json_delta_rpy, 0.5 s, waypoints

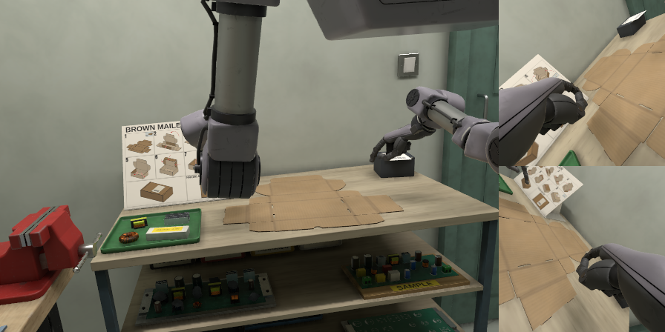R 484 -213 971, 16 7 -98, 89 42 17, 0, tips 33 78 95, 26 110 121, 5 40 64, -11 37 59, -27 36 54. L 529 258 970, 16 -7 -98, -89 41 -17, 0, tips 33 -78 95, 26 -110 121, 5 -40 64, -11 -37 59, -27 -36 54. Base. Camera -490 296 1268, 96 -9 -25, -12 -99 -8

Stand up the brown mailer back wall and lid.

{"right": {"position": {"x": -0.3, "y": 0.0, "z": -63.2}, "thumb": {"thumb_x": -0.1, "thumb_y": -0.1, "thumb_z": 0.0}, "index": {"index_x": 0.5, "index_y": 0.4, "index_z": -0.2}, "middle": {"middle_x": 0.0, "middle_y": 0.0, "middle_z": -0.1}, "ring": {"ring_x": 0.2, "ring_y": -0.4, "ring_z": 0.5}, "little": {"little_x": 0.3, "little_y": 0.1, "little_z": 0.5}}, "left": {"position": {"x": -0.3, "y": -0.2, "z": -63.6}, "thumb": {"thumb_x": 0.0, "thumb_y": -0.1, "thumb_z": 0.0}, "index": {"index_x": 0.5, "index_y": -0.4, "index_z": -0.2}, "middle": {"middle_x": 0.0, "middle_y": 0.1, "middle_z": 0.3}, "ring": {"ring_x": 0.2, "ring_y": 0.8, "ring_z": 0.6}, "little": {"little_x": 0.3, "little_y": -0.1, "little_z": 0.5}}, "base": {"forward": 0.0, "left": -0.1, "turn_left": 0.0}}
